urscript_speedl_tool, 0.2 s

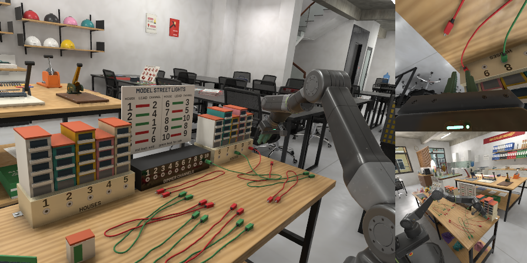R 347 369 1277, -20 86 46, -92 0 -39, 20. Base. Camera 466, 2 26 97, 100 -8 0

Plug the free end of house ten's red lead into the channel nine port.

speedl(in_tool([0.171, -0.038, -0.061, 0.78, -0.04, 1.31]), a=5)
rq_move(209)
set_base([0.000, 0.000, 0.00])
